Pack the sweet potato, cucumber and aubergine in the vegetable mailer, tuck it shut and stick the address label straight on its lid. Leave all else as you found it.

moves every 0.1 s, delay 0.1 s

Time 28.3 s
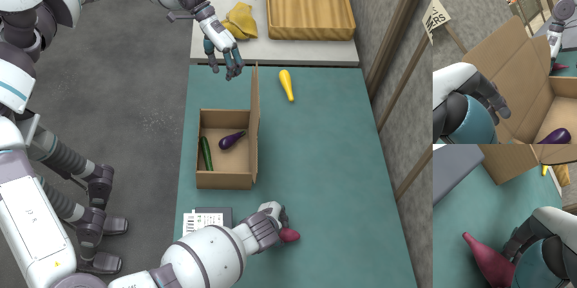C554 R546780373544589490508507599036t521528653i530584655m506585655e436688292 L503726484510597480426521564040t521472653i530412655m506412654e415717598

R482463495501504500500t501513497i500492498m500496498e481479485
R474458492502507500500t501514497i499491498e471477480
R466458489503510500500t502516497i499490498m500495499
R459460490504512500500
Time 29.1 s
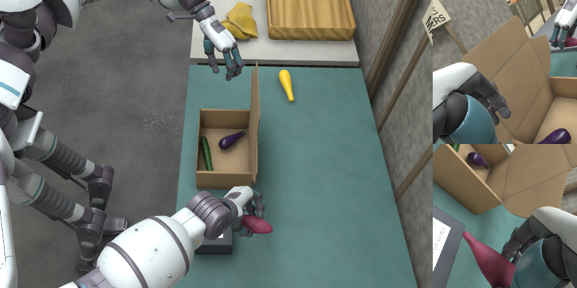C554 R518749369542589484536500593036t522528653i530584655m506584655e407675277 L503726484510597480426521564040t521472653i530412655m506412654e415717598

R460485537504515499500
R471492548503515498500e516507505
R481497554503514498500e534511511
R490501558503512497500e549517520
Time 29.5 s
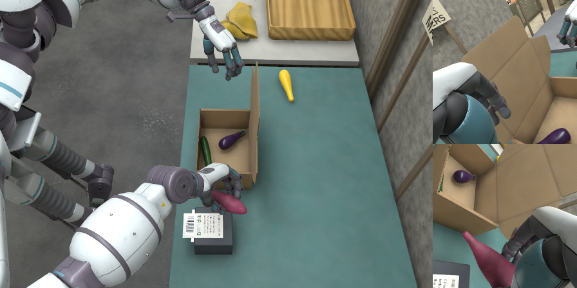C554 R505745386541589480554494584036t522528653i530584655m506584655e411677278 L503726484510597480426521564040t521472653i530412655m506412654e415717598

R496504559503511498500e557523526
R501505559503510498500e562526534
R504506560503509498500e563527540
R508506559503508497500e561527545
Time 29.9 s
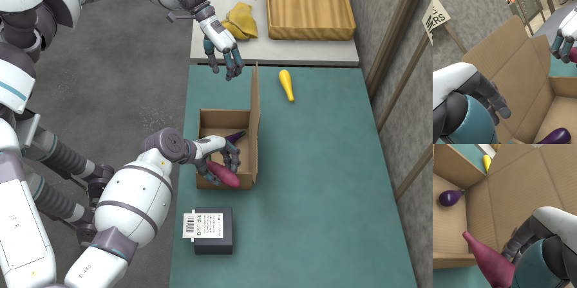C554 R504747406540589478564490576036t522528653i530584655m506584655e428684287 L503726484510597480426520565040t521472653i530412655m506412654e415717598

R510507557502508497500e557527549
R511507552502507498500e549525548
R511505546502505498500e540520544
R508505534501504498500e529515534
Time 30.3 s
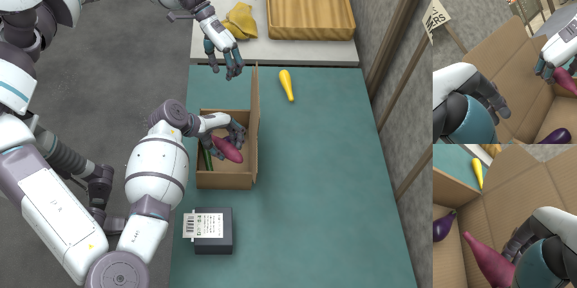C554 R508749431541588476572485567036t522528653i530584655m506584655e455697310 L504726484510597480426521565040t521472653i530412655m506412654e415717598

R505504523
R503500512501501499500
hold
hold
